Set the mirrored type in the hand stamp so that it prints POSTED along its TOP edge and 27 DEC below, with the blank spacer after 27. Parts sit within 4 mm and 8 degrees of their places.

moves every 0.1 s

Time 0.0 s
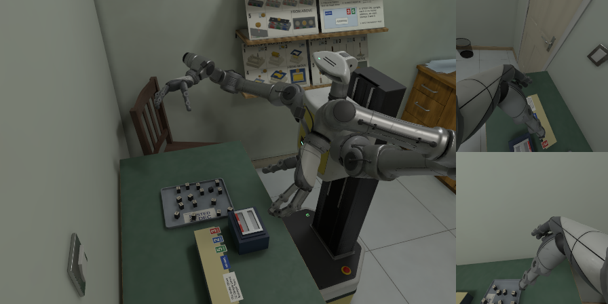C538 R447661535496557418402483493104t509490633i525612635m507613635r489613631e505687643 L528643400425566508487473595104t509510633i525388635m506387635r489387631e643617396

R501499500 L501499500
Ri499500500m500498500
Ri497500500m499479498r500489501
Ri494500500m498453484r499455493
Ri493500499m500443458r499437468
Rm501460455r500449443
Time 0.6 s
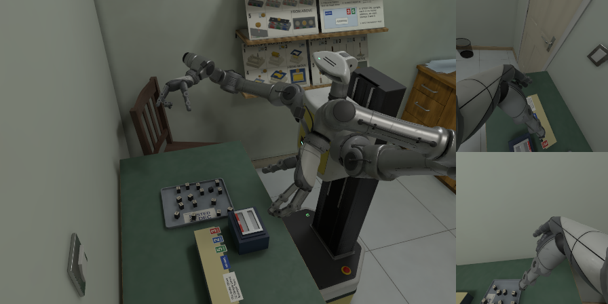C538 R447661535496557418402483493077t509490633i518612634m505555605r488554610e505687643 L528643400425566508487473595104t509510633i525388635m506387635r489387631e643617396

Rm502484469r500478451
Rr501496478
Rm500499493r501500493
Rm500500495r501500497
hold
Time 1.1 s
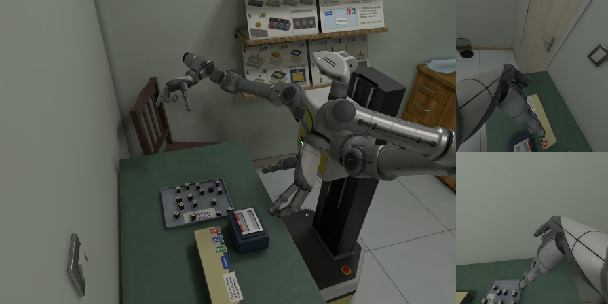C538 R447661535496557418402483493073t509490633i517612634m507547581r489543572e505687643 L528643400425566508487473595104t509510633i525388635m506387635r489387631e643617396

R501496501e499497499 L502496500e499496500
R501490501e499492499 L502491500e499490500
R502484500e499486499 L502485501e499484501
R502480500e499482499 L502480501e499479501
R501476500e499478499 L501476500e499476502
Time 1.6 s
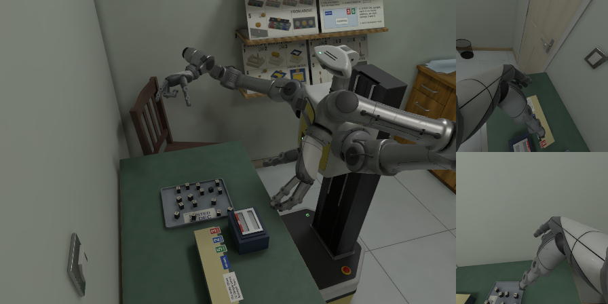C538 R447654535496557418402483493074t509490633i517612634m507547581r489543571e505681643 L528636400425566508487473595104t509510633i525388635m506387635r489387631e643612396

R501471501e498475498 L501471500e499474503
R501474500e498477498 L501474500e499475503
R501477500e499479499 L502477501e499477501
R501478500e500479499 L501479500e499477500
R501477501e500478499 L501477500e499476501
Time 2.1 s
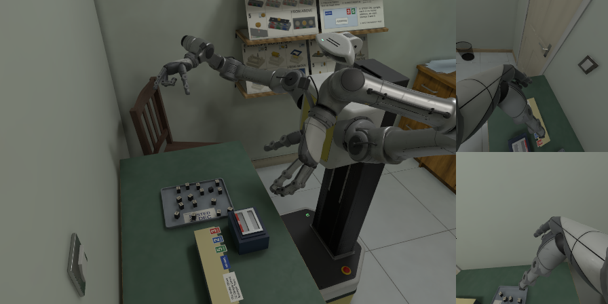C538 R447641535496557418402483493074t509490633i517612634m507547581r489543571e504669642 L527624400425566508487473595104t509510633i525388635m506387635r489387631e643600396

R501477501e499478499 L502477500e499476501
R501477501e499478499 L502476501e499476501
R501478500e499479499 L502478500e499477501
R501479500e499480499 L501480500e499478501
R501480500e499481499 L501481500e499479500
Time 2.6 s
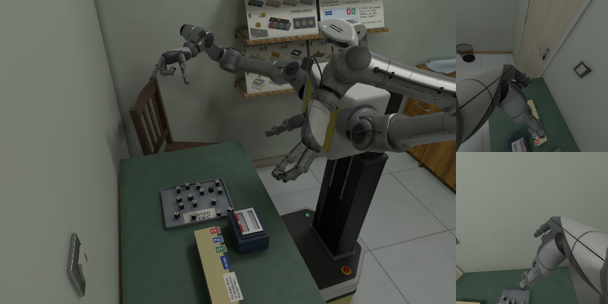C538 R447630535496557418402483493074t509490633i517612634m507547581r489543571e504658642 L528613400425566508487473595104t509510633i525388635m506387635r489387631e643589397

R502478500e499480499 L501479500e499477501
R502477500e499479499 L502477500e499477501
R502477501e499479499 L502477501e499477501
R501478501e499480499 L502478501e499477501
R501478501e499480499 L501478500e499477501
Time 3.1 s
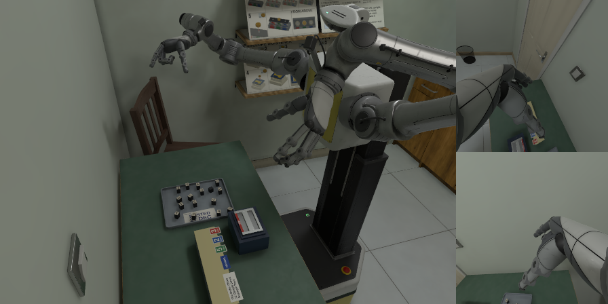C538 R447619535496557418402483493074t509490633i517612634m507547581r489543571e504647643 L528602400425566508487473595104t509510633i525388635m506387635r489387631e643578397

R501478500e499480499 L501478500e499477501
R501478500e499479499 L501478500e499477501
R501479500e499480499 L502479500e499478500
R501480500e500481499 L502480500e499478500
R502483500e501483500 L502484501e499479499
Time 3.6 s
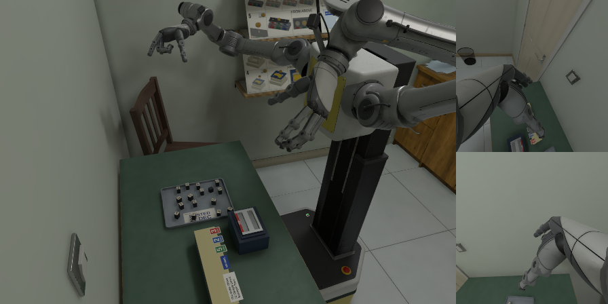C538 R446610535496557418402483493074t509490633i517612634m507547581r489543571e504636643 L528592400425566508487473595104t509510633i525388635m506387635r489387631e643567396

R502489500e501488500 L502489501e499484499
R501495501
L501498500
R501498500
hold
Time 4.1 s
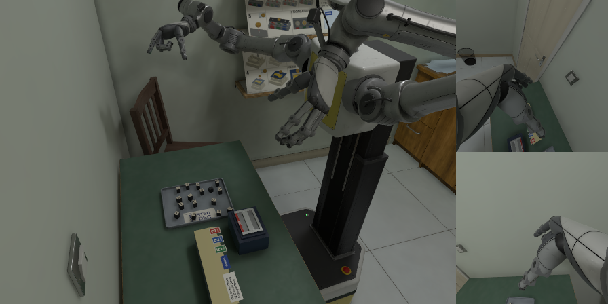C538 R446607535496557418402483493074t509490633i517612634m507547581r489543571e505633643 L527590400425566508487473595104t509510633i525388635m506387635r489387631e643564396

hold
hold
B500503500
B499511502
B497522503
B495534505
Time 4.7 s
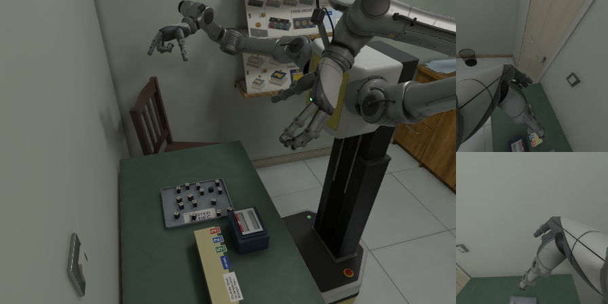C538 R448608530497556417402484493074t509490633i517612634m507547581r489543571e506633638 L530589395425566507486474595104t509510633i525388635m506387635r489387631e646564392

B493545507
B492554508
B491561509
B490566510
B490569510
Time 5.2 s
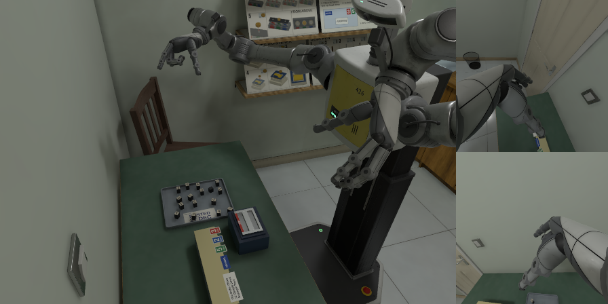C538 R463607497499557418402483489074t509490633i517612634m507547581r489543571e516633610 L549590365425566505483473595104t509510633i525388635m506387635r489387631e663564368

B490569510
B491566510
B491561510
B492555508
B493546507
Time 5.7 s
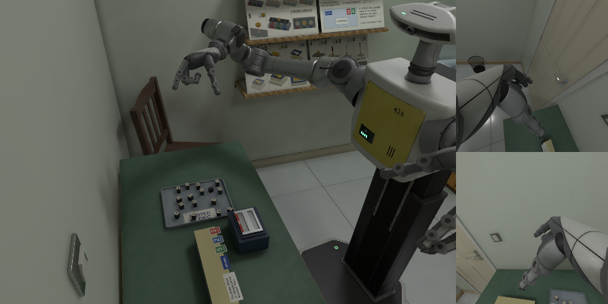C538 R480607463502557418402483486074t509490633i517612634m507547581r489543571e529633578 L570590333425566503480473594104t509510633i525388635m506387635r489387631e684564341

B495536505
B497524504
B499512502
L499498504
hold
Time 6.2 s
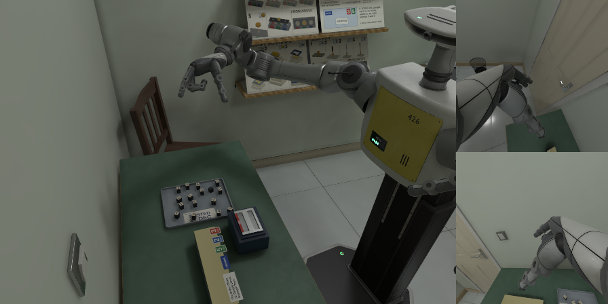C538 R484607455503557418402483485074t509490633i517612634m507547581r489543571e534633567 L575590326425566502479473594104t509510633i525388635m506387635r489387631e691563332

hold
hold
hold
hold
hold
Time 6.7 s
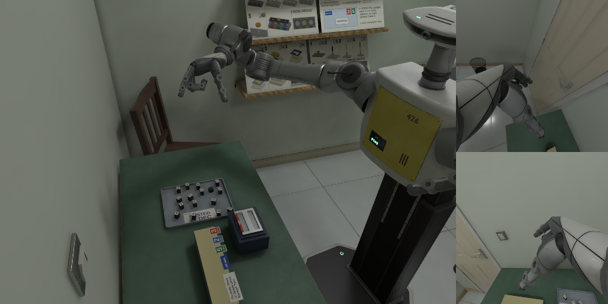C538 R484607455503557418403483485074t509490633i517612634m507547581r489543571e533633567 L575590326425566502479473594104t509510633i525388635m506387635r489387631e691564332

hold
hold
hold
hold
R503498499499499499500
R506497497497498497500
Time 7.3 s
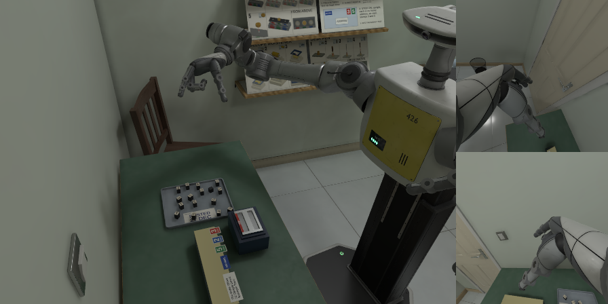C538 R484607455503556417402484485074t509490633i517612634m507547581r489543571e533633567 L575590326425566502479473594104t509510633i525388635m506387635r489387631e691564332

R510495494494497495500e499501498
R514492492490496491500e500501500
R518488491487495488500e500502499
R521484490484493485500e500504499
R522480489481492481500e500505499
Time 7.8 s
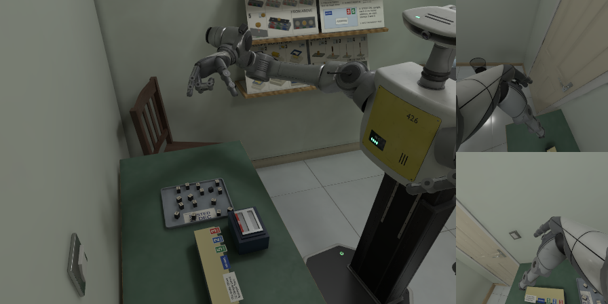C538 R492601450518539410402498479074t509490633i517612634m507547581r489543571e533634567 L575590326425566502479473594104t509510633i525388635m506387635r489387631e691563332

R521476491478492477500e500506499
R520471494476491473500e500507498
R517467498474491469500e500509498
R511463503472491465500e501510499
R502461508470492461500e500509497
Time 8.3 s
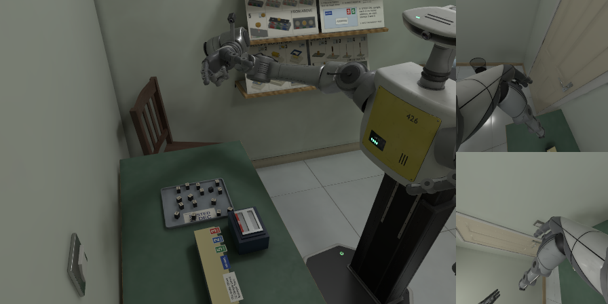C538 R501584448538484409415532459074t509490633i517612634m507547581r489543571e534636567 L575590326425566502479473594104t509510633i525388635m506387635r489387631e691564332

R491460513469492456500e500510497
R479465518469492452500e500511497
R466472523468493448500e500512496
R453482526468495445500e501513497
R443494528468496442500e501512497
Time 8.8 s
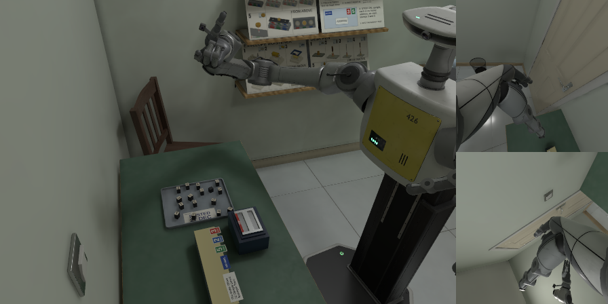C538 R486565458502421439463556426074t509490633i517612634m507547581r489543571e535640567 L575590326425566502479473594104t509510633i525388635m506387635r489387631e691564332

R435508529468499440500e501510498
R432523527470503440500e500508497
R436538523473508441500e499505497
R447555517479511442500e498503496
R460568512484513444500e497503495
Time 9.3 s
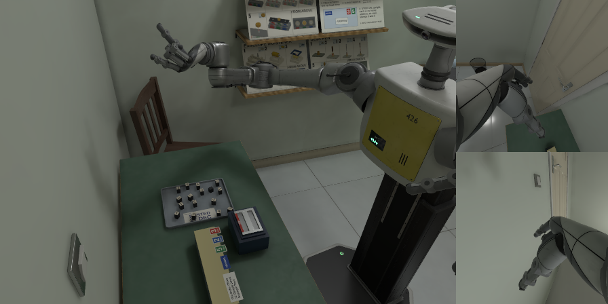C538 R450580472421442481504527404074t509490633i517612634m507547581r489543571e535643566 L575590326425566502479473594104t509510633i525388635m506387635r489387631e691564332

R475583507490513444500e497500496
R488598505493513441500e497498497
R499610505494512438500e496502494
R506616503491511437500e496507492
R510613500485511439500e496510490
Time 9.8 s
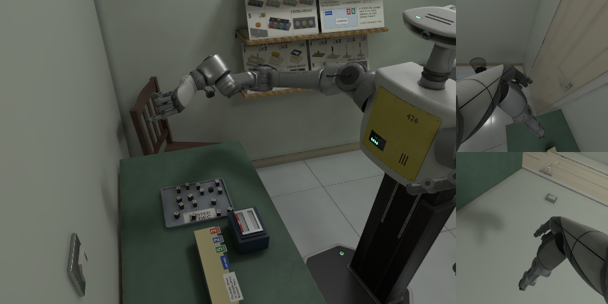C538 R443635475408539502501508400074t509490633i517612634m507547581r489543571e534646564 L575590326425566502479473594104t509510633i525388635m506387635r489387631e691564332

R513604498481513441500e497512490
R518592496480515444500e497515488
R524579493481515448500e498515489
R527565491482515452500e498514489
R528552491484515456500e499513490
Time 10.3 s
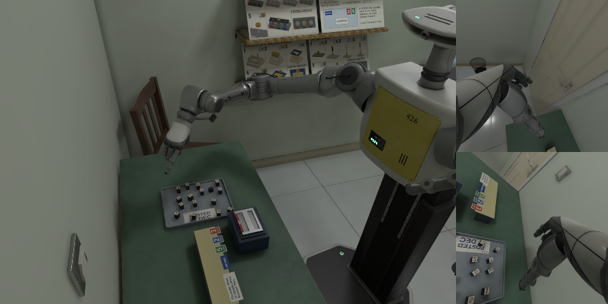C538 R456684472479598493471487405074t509490633i517612634m507547581r489543571e534653560 L575590326425566502479473594104t509510633i525388635m506387635r489387631e691564332

R527542490486514460500e499513490
R525532490489512465500e499511491
R522525491490510470500e499510492
R518518493492509475500e500509493
R514513494494507480500e500507494
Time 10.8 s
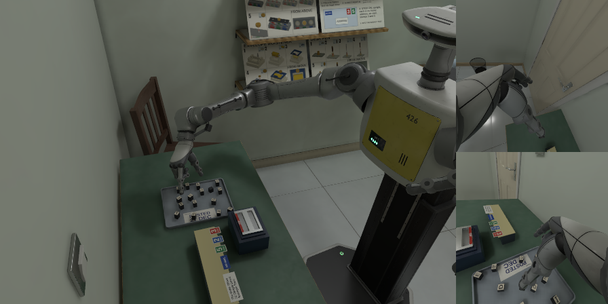C538 R470700466534590472446494416074t509490633i517612634m507547581r489543571e534658556 L575590326425566502479473594104t509510633i525388635m506387635r489387631e691564332

R511508495496505485500e499505494
R508505497497504490500e499503496
R504502499498502495500
hold
hold
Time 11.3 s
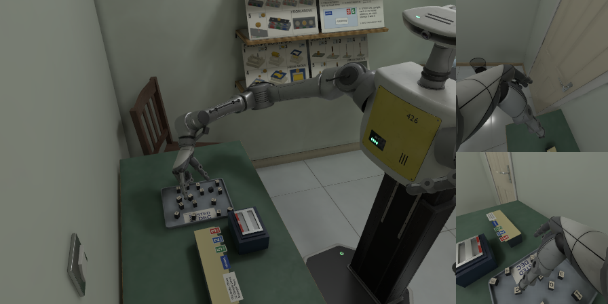C538 R473703464546582466441500419074t509490633i517612634m507547581r489543571e534660555 L575590326425566502479473594104t509510633i525388635m506387635r489387631e691564332

hold
hold
R502498500
hold
R502498501
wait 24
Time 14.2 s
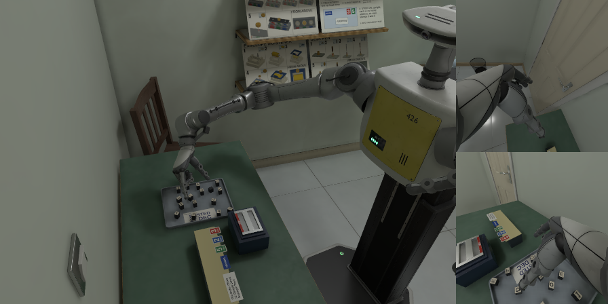C538 R474702465546582466441500419074t509490633i517612634m507547581r489543571e535660556 L575590326425566502479473594104t509510633i525388635m506387635r489387631e691564332

R503502504500503500500t501505501i500492502
R506505507500507500500t501508501i499488502
R509507510500510500500t502510500i500487501
R510507510500511499500t502510500i500489500
R509508510500513499500t502510500i500490500
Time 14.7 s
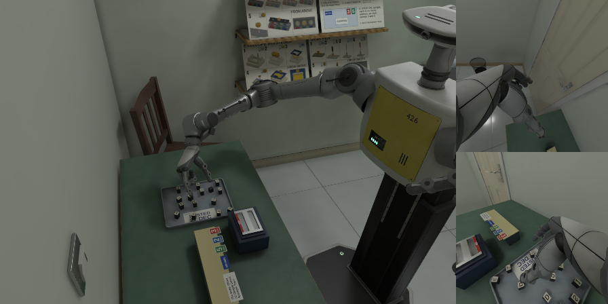C538 R476705468542582461431500427054t511502634i516597636m507547581r489543571e540660562 L575590326425566502479473594104t509510633i525388635m506387635r489387631e691564332

R508508509499514500500t502510500i500490500
R509508509499514500500t502510500i500490500
R509508509499515500500t502510500i500489500
R509508509499516500500t502510500i500489500
R510508509499516500500t502509500i500489500
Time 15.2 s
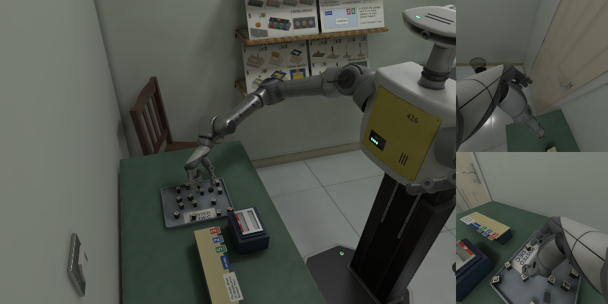C538 R479709472531581450415500448030t513517634i516580636m507547580r489543571e549662572 L575590326425566502479473594104t509510633i525388635m506387635r489387631e691563332

R510508508499517499500t501508500i500494499
R510508507499517499500t501507500i500494499
R509509507499517500500t500501500i500498500
R509509508499517500500t500505499i501490498m500500498r500500499
R509509508499516500500t500499500i499500500m500500499r500501500
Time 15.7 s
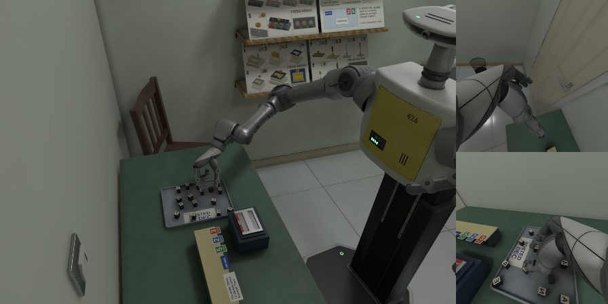C538 R483713475517580443404500472018t514525634i517572635m507547580r489543571e563674575 L575590326425566502479473594104t509510633i525388635m506387635r489387631e691563332

R509509508499516500500t500503500i499501500m500500501r500500501
R509510508499515500500t500503501m500500501r500500501
R509510507500514500500t500501500i500499500
R508510507500513500500t501514497i502486497m500500498r500500497
R508510507500512500500t500501500i500501501m499500500r500500499
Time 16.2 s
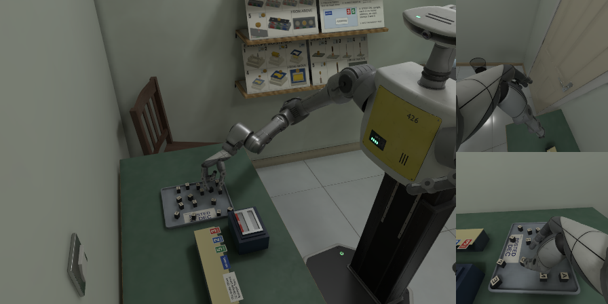C538 R487718480500579439400500501009t515531634i517567634m507547580r489544571e577688571 L575590326425566502479473594104t509510633i525388635m506387635r489387631e691563332

R507510507499510500500t500507499i500496499m500500499r500500499
R507509506500508500500t499495501i499508501m500500501r500500501
R505506504500505500500i499505501r500500501
hold
hold
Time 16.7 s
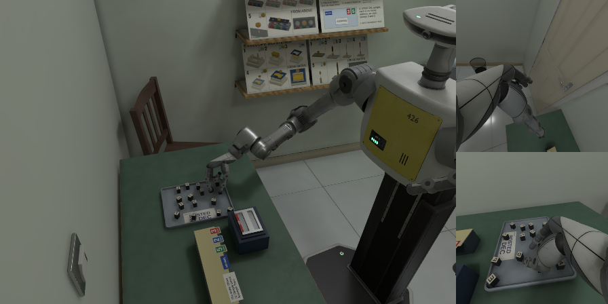C538 R489722482492579439401500513012t515531634i516571636m507547580r489544571e585695567 L575590326425566502479473594104t509510633i525388635m506387635r489387631e691563332

hold
R499500491500501500500
R498501483
R497506480500501500500e492511482
R497511483e495510484
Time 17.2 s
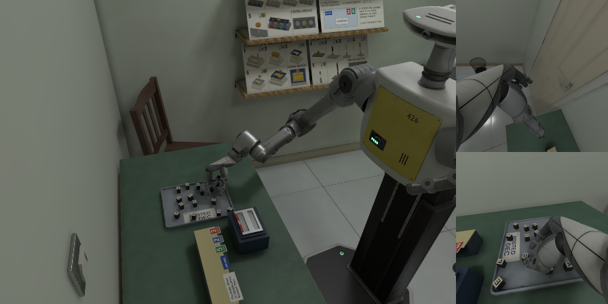C538 R488723477492579439401501514012t515530634i516571636m507547580r489544571e583698562 L575590326425566502479473594104t509510633i525388635m506387635r489387631e691563332

R499513490e499508488
R500511497500501501500e502505493
Re502502497
R501502501500500500500
hold
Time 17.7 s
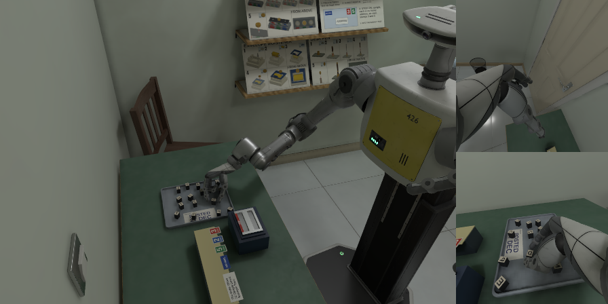C538 R487728474491579439401500515012t515530634i516571636m507547580r489544571e583700559 L575590326425566502479473594104t509510633i525388635m506387635r489387631e691563332

Rt500501501i500497500
Rt501504501i501494500
Rt501505500i501494500
Rt501506500i501494500
Rt501505500i500494500
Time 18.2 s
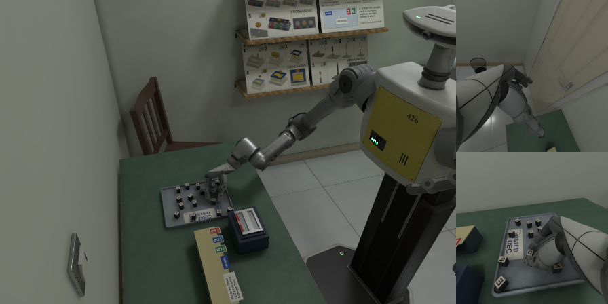C538 R487728474491579439401500515006t516534635i517565636m507547580r489544571e583700559 L575590326425566502479473594104t509510633i525388635m506387635r489387631e691563332

Rt500503499i500495499
Rt501509497i501491496m500500498r500500498
Rt501514495i502486494m500500496r500500497
Rt501515495r500500497
Rt501516495i502486495m500500497r500500497
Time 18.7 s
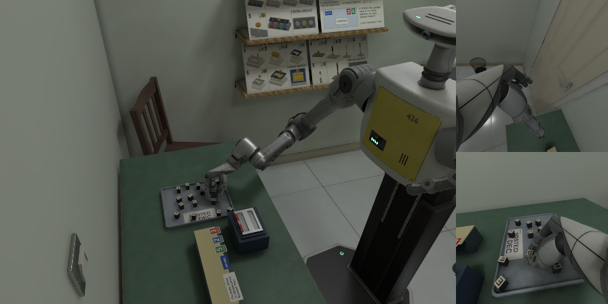C538 R487728474491579439401500515004t516535634i517563635m507547577r489544569e583700559 L575590326425566502479473594104t509510633i525388635m506387635r489387631e691563332

Rt501515495m500500497r500500497
Rt501515495m500500497r500500497
Rt501515495m500500497r500501497
R501497500t501515495m500500497r500501497
R501488500t501515495m500500497r500501497
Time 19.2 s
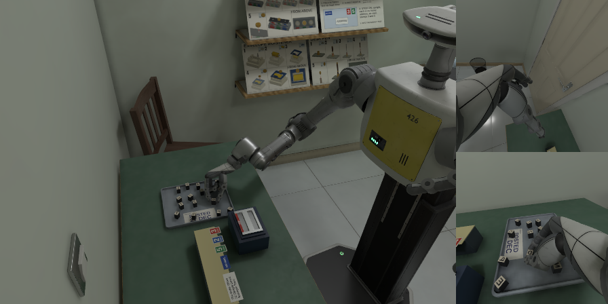C538 R487728474491579439401500515004t516536634i517563635m507547572r489544564e583700559 L575590326425566502479473594104t509510633i525388635m506387635r489387631e691563332

R501476500t501515496m500500497r500501497
R503463496500498500500t501515496m500500497
R507455490500494499500t501515495m500501497r500501499
R513456479500491499500t501515495r500501499
R518462469500490498500t501515495
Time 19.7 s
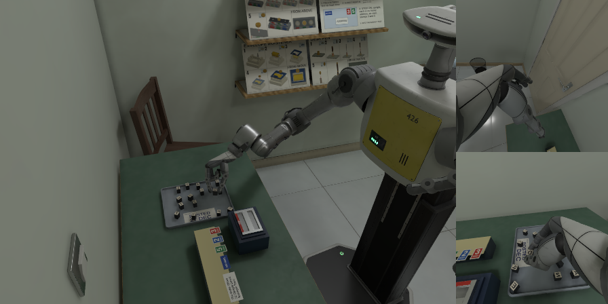C538 R490710469496579439400501508004t516536634i517563635m507548568r489546560e575695562 L575590326425566502479473594104t509510633i525388635m506387635r489387631e691563332

R523472460500489498500t501515495
R525481456500488498500t501515495
R527488454500487498500t501515495e478499481
R528492454500487498500t501515495e479501478
R527497455500489498500t501515495e483505474
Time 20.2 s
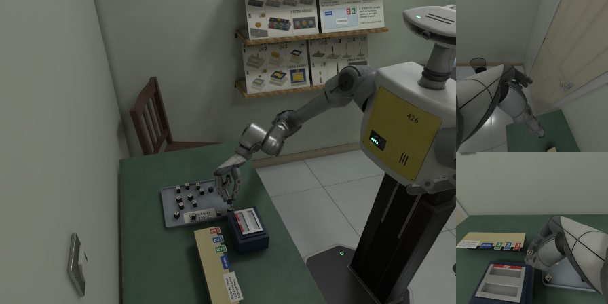C538 R503701447510579440401504488004t516536634i517563635m507549568r489546560e564694553 L575590326425566502479473594104t509510633i525388635m506387635r489387631e691563332

R526501456500490499500t500515495e487508471
R524503461500492499500t500515496e491508473
R520505468500495499500t500515496
R515506478500497499500t500515495
R510505486t500515495
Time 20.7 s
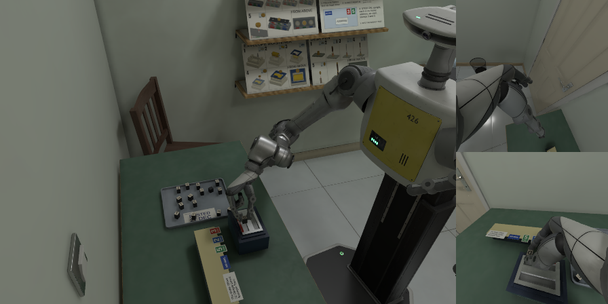C538 R515703429519579442403506476004t516535634i517563635m507549568r489546560e560698540 L575590326425566502479473594104t509510633i525388635m506387635r489387631e691563332

R506503493t500515495
R502501498499500500500t500515495
Rt500515495
Rt500515495
Rt500515495
Rt500515495
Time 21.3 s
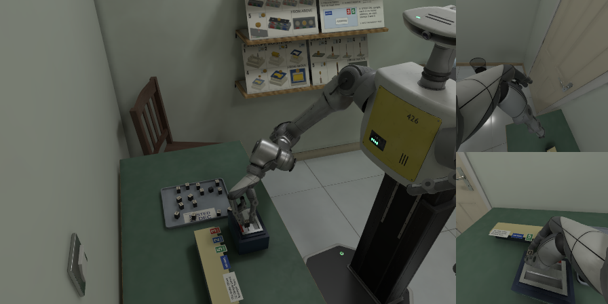C538 R516704427519579442403506476004t516536634i517563635m507549568r489546560e561700538 L575590326425566502479473594104t509510633i525388635m506387635r489387631e691563332

Rt500515495
R500499502t500515495
Rt500515495
Rt500515495
Rt500515495
Rt500515495
R501501501501500499500t500515495
R500502501501500496500t500515495
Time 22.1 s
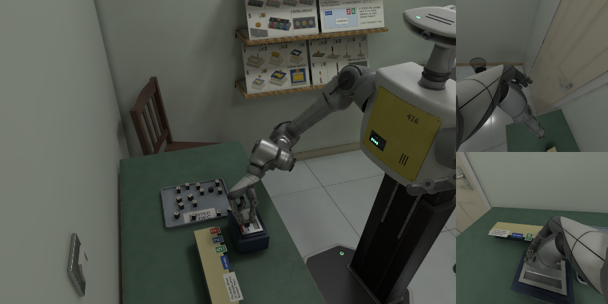C538 R516705427520579442403507476004t516536634i517563635m507549568r489546560e561699538 L575590326425566502479473594104t509510633i525388635m506387635r489387631e691563332

R499504501501500494500t500515495
R499505501501500494500t500515495
R499506501502500496500t500515495
R500505500501500497500t500515496
R500504500501500498500t500515496
